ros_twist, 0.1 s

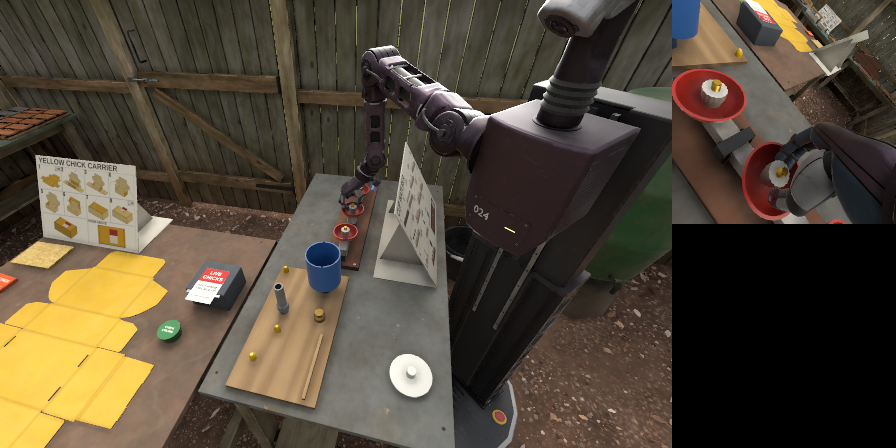R 107 -494 97, -11 7 -99, 83 -53 -14, 27, tips 8 20 104, 20 60 106, 6 60 105, -9 36 47, -18 35 43. Base. Camera 603 221 758, -39 -65 -65, -85 53 -3

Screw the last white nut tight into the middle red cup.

twist: {linear: {x: 0.000, y: 0.000, z: 0.000}, angular: {x: 0.00, y: 0.00, z: 0.00}}
gripper: {position: 0.043}
thumb: {thumb_x: 0.006, thumb_y: 0.014, thumb_z: 0.000}
index: {index_x: 0.001, index_y: -0.010, index_z: -0.001}
middle: {middle_x: 0.000, middle_y: -0.011, middle_z: -0.001}
ring: {ring_x: 0.000, ring_y: -0.007, ring_z: 0.014}
little: {little_x: 0.005, little_y: -0.002, little_z: 0.013}
cmd_vel: {linear: {x: 0.000, y: 0.000}, angular: {z: 0.00}}
